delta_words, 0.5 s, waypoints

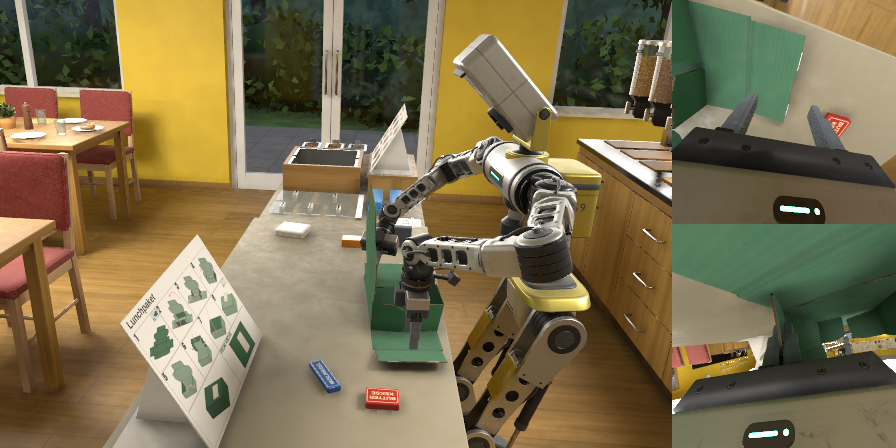R 124 718 1580, -30 57 -76, 93 1 -37, 2. L 188 671 1132, 0 100 4, -1 4 -100, 70. Base. Camera 762, 1 34 94, 100 -3 0

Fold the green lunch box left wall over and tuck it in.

R right 1 down 3 tipaway 0 close 2 L left 1 down 30 near 67 tipnear 2 B500500500
